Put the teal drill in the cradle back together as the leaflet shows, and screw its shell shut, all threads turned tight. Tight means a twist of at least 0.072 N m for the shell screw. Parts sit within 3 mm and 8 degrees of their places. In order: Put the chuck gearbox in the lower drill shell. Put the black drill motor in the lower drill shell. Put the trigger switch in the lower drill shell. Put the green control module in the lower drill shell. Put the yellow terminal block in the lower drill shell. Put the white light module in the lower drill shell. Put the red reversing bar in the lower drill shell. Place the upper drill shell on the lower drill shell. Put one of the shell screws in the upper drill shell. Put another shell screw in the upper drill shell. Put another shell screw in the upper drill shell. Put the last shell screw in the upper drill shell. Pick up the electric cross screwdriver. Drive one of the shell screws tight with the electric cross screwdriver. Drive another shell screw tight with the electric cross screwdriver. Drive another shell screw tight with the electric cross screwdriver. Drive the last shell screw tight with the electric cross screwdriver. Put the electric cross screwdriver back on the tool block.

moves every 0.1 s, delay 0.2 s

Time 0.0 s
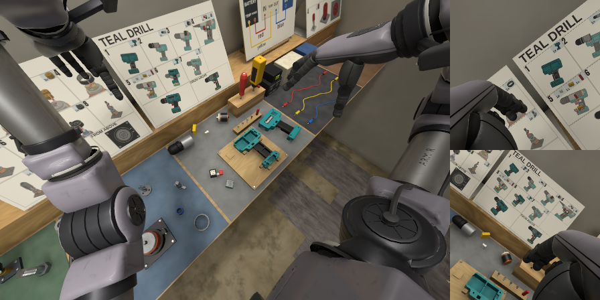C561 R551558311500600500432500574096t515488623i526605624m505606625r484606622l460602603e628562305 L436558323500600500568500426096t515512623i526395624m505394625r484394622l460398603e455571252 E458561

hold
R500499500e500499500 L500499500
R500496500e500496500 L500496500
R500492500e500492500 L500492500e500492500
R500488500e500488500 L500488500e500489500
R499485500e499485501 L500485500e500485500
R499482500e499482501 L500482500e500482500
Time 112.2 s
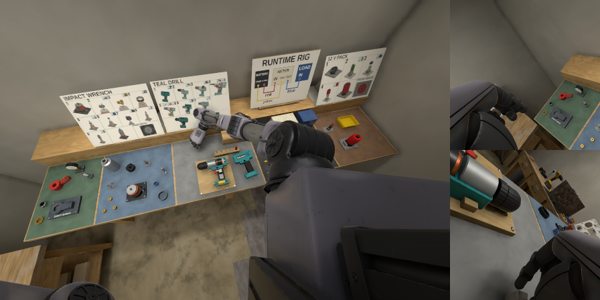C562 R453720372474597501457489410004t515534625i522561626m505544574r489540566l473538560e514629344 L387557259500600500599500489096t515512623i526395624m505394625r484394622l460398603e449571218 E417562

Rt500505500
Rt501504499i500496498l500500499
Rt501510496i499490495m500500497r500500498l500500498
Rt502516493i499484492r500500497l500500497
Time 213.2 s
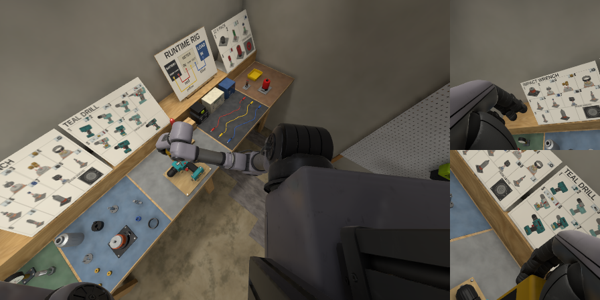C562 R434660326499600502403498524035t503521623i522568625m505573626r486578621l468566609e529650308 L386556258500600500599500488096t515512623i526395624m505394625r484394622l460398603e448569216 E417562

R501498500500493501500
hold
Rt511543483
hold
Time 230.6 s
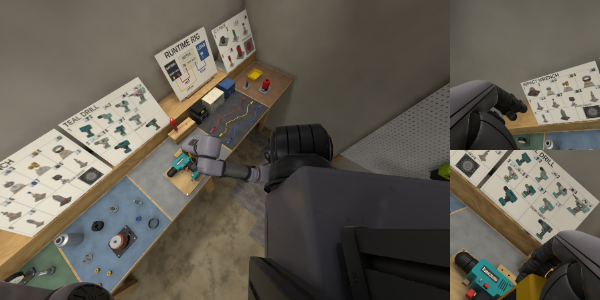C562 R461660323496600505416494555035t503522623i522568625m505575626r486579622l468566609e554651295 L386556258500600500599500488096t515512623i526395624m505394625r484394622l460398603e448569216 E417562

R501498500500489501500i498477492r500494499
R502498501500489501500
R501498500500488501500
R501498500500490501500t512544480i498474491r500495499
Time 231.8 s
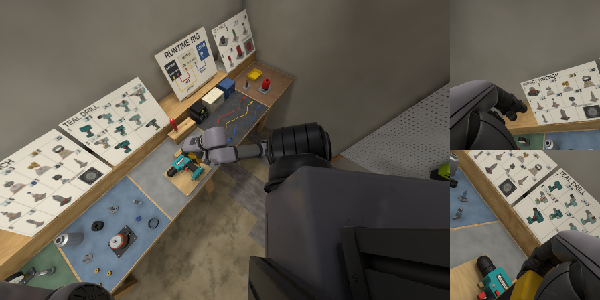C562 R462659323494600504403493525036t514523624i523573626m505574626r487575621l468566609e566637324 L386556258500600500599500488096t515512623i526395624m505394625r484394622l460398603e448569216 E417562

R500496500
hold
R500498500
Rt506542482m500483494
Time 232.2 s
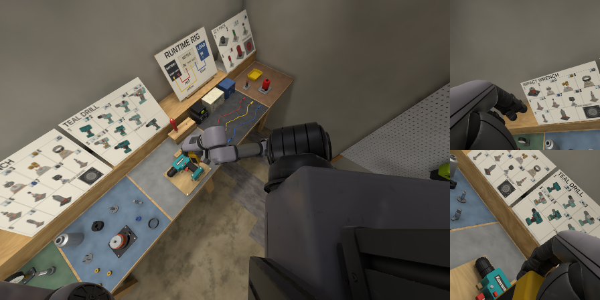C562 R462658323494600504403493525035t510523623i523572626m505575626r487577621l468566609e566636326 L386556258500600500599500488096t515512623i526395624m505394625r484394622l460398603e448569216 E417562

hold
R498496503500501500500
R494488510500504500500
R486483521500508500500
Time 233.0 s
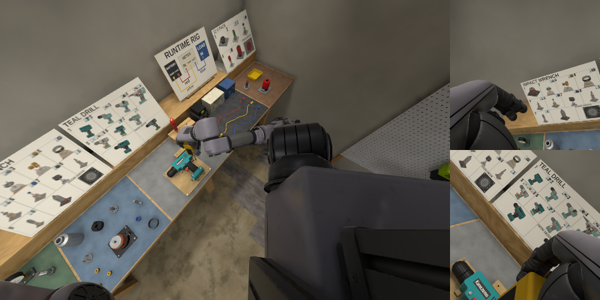C562 R455653334495600504408494540035t506523623i523571625m505575626r486578622l468566609e559630338 L386556258500600500599500488096t515512623i526395624m505394625r484394622l460398603e448569216 E417562

R480499553501511500500
R483499552501508500500
R485499552501508500500
R485499553501508500500
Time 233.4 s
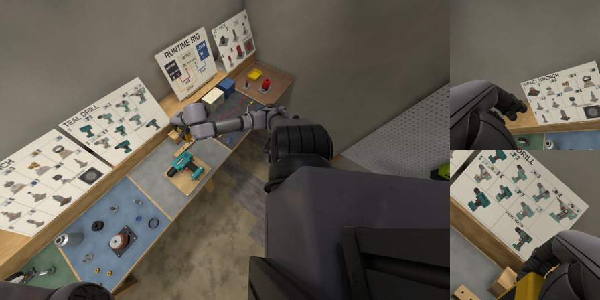C562 R446653356496600504417494556035t506523623i523571625m505575626r486578622l468566609e550622348 L386556258500600500599500488096t515512623i526395624m505394625r484394622l460398603e448569216 E417562

R485499553500507500500
R485499553500507501500
R485499553501507501500
R486500548501506500500
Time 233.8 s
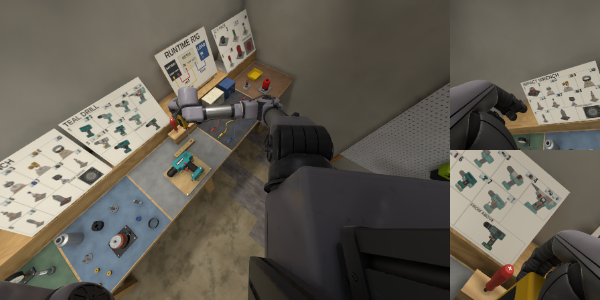C562 R438653382496600504425495566035t506523623i523571625m505575626r486578622l468566609e540616354 L386556258500600500599500488096t515512623i526395624m505394625r484394622l460398603e448569216 E417562

R487500543501506500500
R489502535501505500500
R493505524501503500500
R496506513501502500500
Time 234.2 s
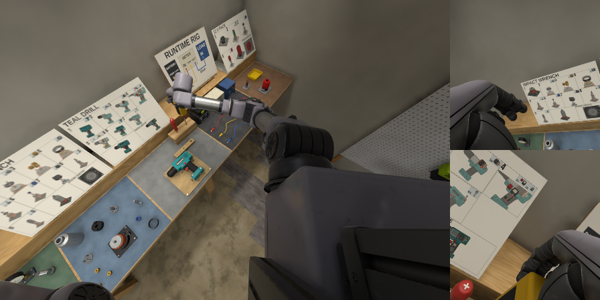C562 R433653399497600504431495572035t506523623i523571625m505575626r486578622l468566609e530619352 L386556258500600500599500488096t515512623i526395624m505394625r484394622l460398603e448569216 E417562

R498504505
R499501501
hold
hold
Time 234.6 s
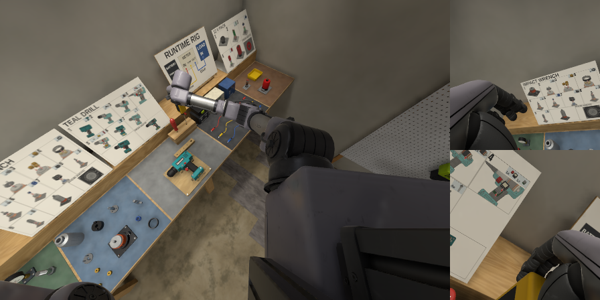C562 R432655404497600504433495574035t506523623i523571625m505575626r486578622l468566609e524621350 L386556258500600500599500488096t515512623i526395624m505394625r484394622l460398603e448569216 E417562

R499507499501500500500
R498514498
R498520498
R499521500
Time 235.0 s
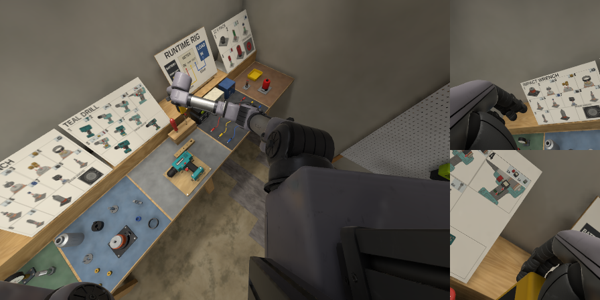C562 R431658404497600505433494574035t506523623i523571625m505575626r486578622l468566609e523623348 L386556258500600500599500488096t515512623i526395624m505394625r484394622l460398603e448569216 E417562

R500523500
R500522500
R500520500
R500516501
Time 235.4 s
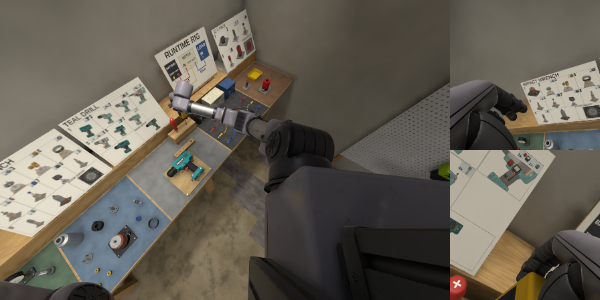C562 R431668404497600505433494574035t506523623i523571625m505575626r486578622l468566609e521626344 L386556258500600500599500488096t515512623i526395624m505394625r484394622l460398603e448569216 E417562

R500511500
R500507500
R500504500
hold
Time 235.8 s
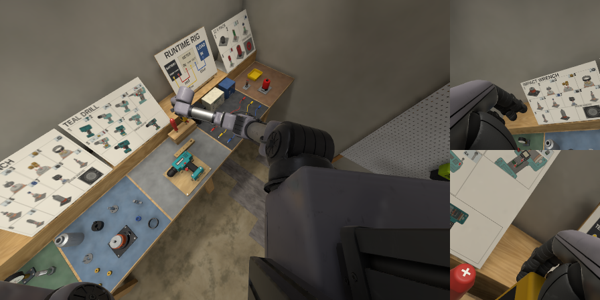C562 R431674404497600505433494574035t506523623i523571625m505575626r486578622l468566609e520628342 L386556258500600500599500488096t515512623i526395624m505394625r484394622l460398603e448569216 E417562

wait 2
R500500501t505523494i499488497m500491498r500497500
Rt499500500i500499500m500499500r500499500
R500500500t500499500i500501500m500501500r500501500l500501500
hold
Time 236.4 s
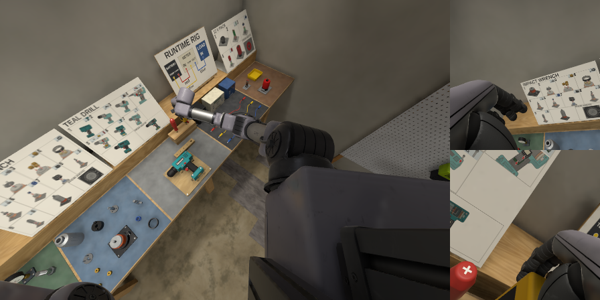C562 R431675404497600505433494574037t506522623i523571626m505575627r486578622l468566609e520629342 L386556258500600500599500488096t515512623i526395624m505394625r484394622l460398603e448569216 E417562

Rt501501500i500501500m500501500r500502500l500502500
Rt501500500i500501500m500501500l500502500
Rt501497500i500505500m500505500r500505500l499505500
Rt505492500i501509500m500508499r499508500l498511500
Rt507490501i501510500m500509499r499510500l498511500
Rt507491501i501509500m500508499r499510500l498511500
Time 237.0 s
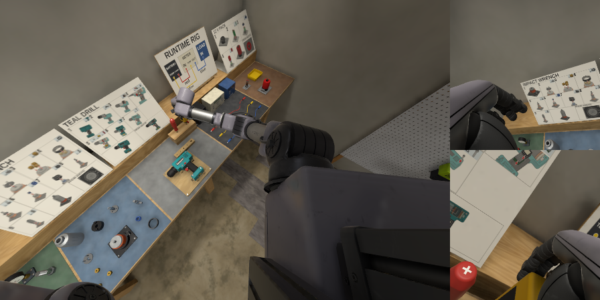C562 R431675404497600505433494574042t506519623i523574626m505578627r486581622l467569609e520629342 L386556258500600500599500488096t515512623i526395624m505394625r484394622l460398603e448569216 E417562

Rt504496501i500504500m500504500r499506500l498507500
Rm500500499r500502500
Rt501500500m500498500r500498500
Rm500497500r500497500
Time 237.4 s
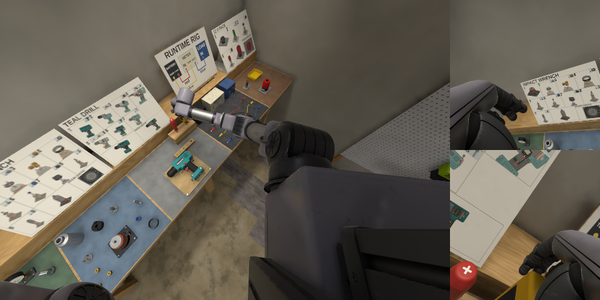C562 R431675404497600505433494574063t513509624i524585626m505588626r485593622l464583610e520629342 L386556258500600500599500488096t515512623i526395624m505394625r484394622l460398603e448569216 E417562

Rt501500500r500497500
Rr500497500
Rr500497500
R500492500r500497500
R500478500r500497500
R507468496r500497500
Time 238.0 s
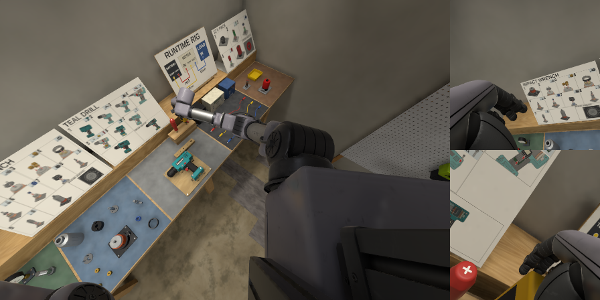C562 R431675404497600505433494574061t515509624i524585626m505585625r486588622l464584610e520629342 L386556258500600500599500488096t515512623i526395624m505394625r484394622l460398603e448569216 E417562

R520465486
R530474478
R535485473500500500500
R535493473
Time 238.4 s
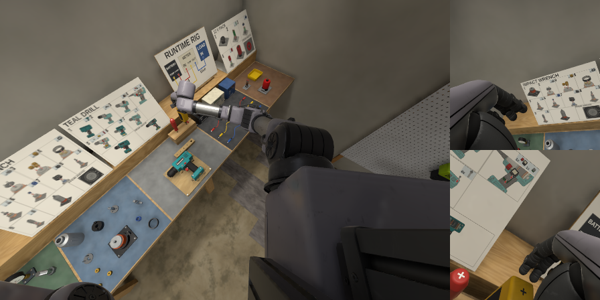C562 R439660399497600506433493574061t515509624i524585626m505585625r486585622l464584610e535620351 L386556258500600500599500488096t515512623i526395624m505394625r484394622l460398603e448569216 E417562

R529496478499500500500
R517498484
R506500491e495449516
R501501496498500499500e495478506
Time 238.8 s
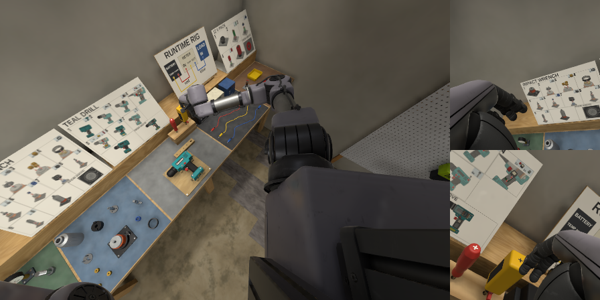C562 R450658390496600507433492574061t515509624i524585626m505585625r486585622l464584610e549599362 L386556258500600500599500488096t515512623i526395624m505394625r484394622l460398603e447569216 E417562

hold
hold
hold
hold
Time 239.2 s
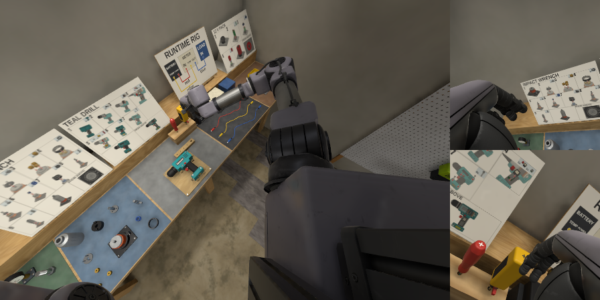C562 R451658388497600505433494574061t515509624i524585626m505585625r486585622l464584610e548586366 L386556258500600500599500488096t515512623i526395624m505394625r484394622l460398603e448569216 E417562

hold
hold
hold
hold
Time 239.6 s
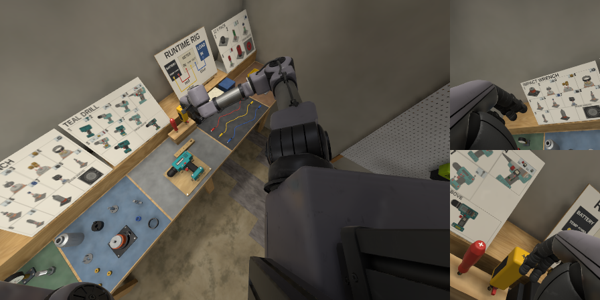C562 R451658388497600505433494574061t515509624i524585626m505585625r486585622l464584610e548586366 L386556258500600500599500488096t515512623i526395624m505394625r484394622l460398603e448569216 E417562

hold
hold
hold
hold
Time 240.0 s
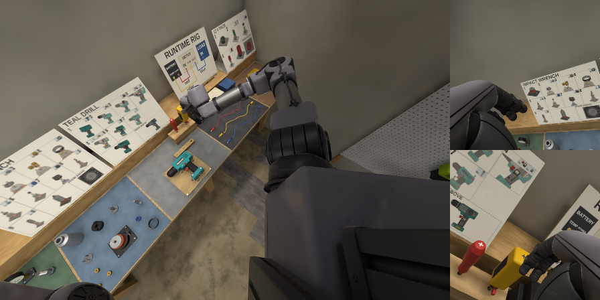C562 R451658388497600505433494574061t515509624i524585626m505585625r486585622l464584610e548586366 L386556258500600500599500488096t515512623i526395624m505394625r484394622l460398603e448569216 E417562

done
